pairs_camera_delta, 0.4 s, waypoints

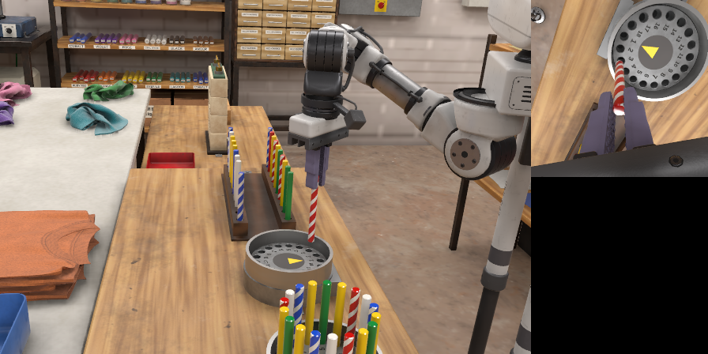R 88 5 994, -4 92 38, -68 25 -69, 10. Base. Camera 555, 4 -93 -37

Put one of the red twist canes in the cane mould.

position x=-4 y=+7 z=+3 rotation rx=+0.1 ry=-0.1 rz=+0.2 grip=-10 | base forward=+0 left=+0 turn_left=+0.0
